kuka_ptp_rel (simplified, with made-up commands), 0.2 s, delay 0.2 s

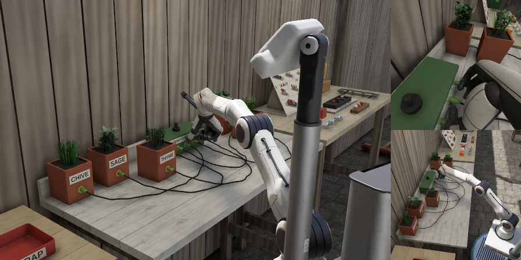R joints 12 50 47 -35 57 63, 915 -209 897, 40 24 -89, 32 -94 -11, 27, tips 24 35 154, 23 106 158, 9 62 105, -14 57 94, -30 55 85. Torso joints 350. Base. Camera -609 769 1573, 80 -51 -33, -54 -84 0

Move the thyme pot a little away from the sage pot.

PTP_REL {A1 0.67, A2 -3.17, A3 1.32, A4 0.33, A5 1.87, A6 -2.10}
GRIP(23.8)
SET_index({index_x 0.8, index_y -6.4, index_z -1.8})
